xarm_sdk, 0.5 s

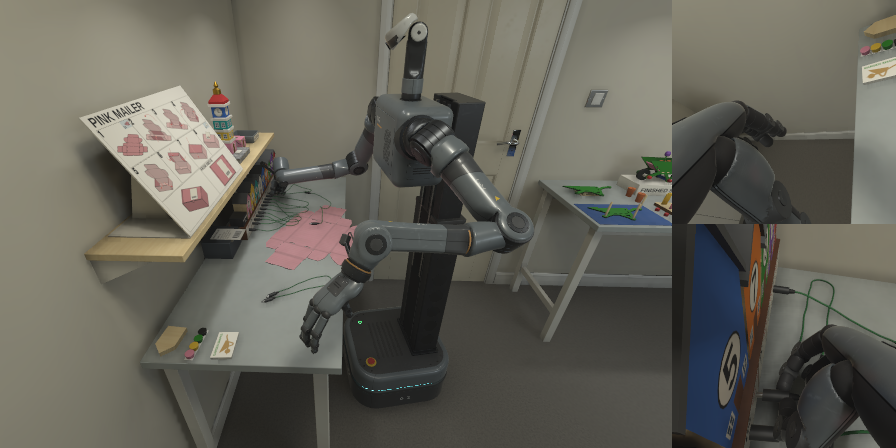R 537 -511 23, 46 -2 -89, -44 -88 -20, 0, tips 15 35 107, 25 55 110, 6 45 64, -14 43 57. L 385 524 175, 0 0 -100, -88 -47 0, 96, tips 17 13 122, 29 -106 123, 6 -107 125, -18 -107 121. Base. Camera 445 1035 743, -13 -85 -51, -99 15 0
right.set_servo_cartesian([537.0, -510.8, 23.2, -167.3, -24.3, -31.8])
right.set_gripper_position(0)
right.move_thumb(14.6, 35.3, 107.1)
right.move_index(24.6, 54.7, 109.6)
right.move_middle(5.6, 45.2, 63.7)
right.move_ring(-13.5, 42.6, 57.0)
left.set_servo_cartesian([385.1, 524.0, 174.9, 180.0, 0.2, -62.2])
left.set_gripper_position(850)
left.move_thumb(16.9, 12.6, 122.0)
left.move_index(29.1, -106.0, 123.5)
left.move_middle(5.6, -106.9, 124.6)
left.move_ring(-18.0, -107.0, 121.0)
base.move(0.0, 0.0, 0.0)

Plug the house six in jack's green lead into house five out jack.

right.set_servo_cartesian([553.0, -506.2, 25.6, -167.0, -26.9, -32.0])
right.move_thumb(20.2, 52.3, 97.4)
right.move_index(23.6, 36.4, 96.5)
right.move_middle(5.6, 45.3, 63.7)
right.move_ring(-13.4, 42.7, 56.9)
left.set_servo_cartesian([384.9, 524.6, 174.2, 179.9, 0.2, -62.2])
base.move(-0.1, 0.0, -0.1)
